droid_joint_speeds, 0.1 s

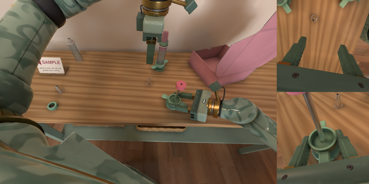R joints 65 38 -75 104 -80 39 -67, 467 24 30, 0 92 -38, 100 0 0, 49. L joints 109 37 -75 105 150 -135 -129, 485 156 199, 1 1 -100, -94 -35 -1, 63. Torso joints 232. Base. Head 29 54. Camera 177 35 435, 51 28 -81, 48 -88 0

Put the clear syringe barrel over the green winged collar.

[0.01, -0.01, 0.00, -0.01, 0.00, 0.01, 0.00, 0.64, 0.32, 0.68, -0.38, 0.02, 0.00, 0.24, 1.08, 0.43, 0.000, 0.000, 0.000, 0.00, 0.00, 0.00]
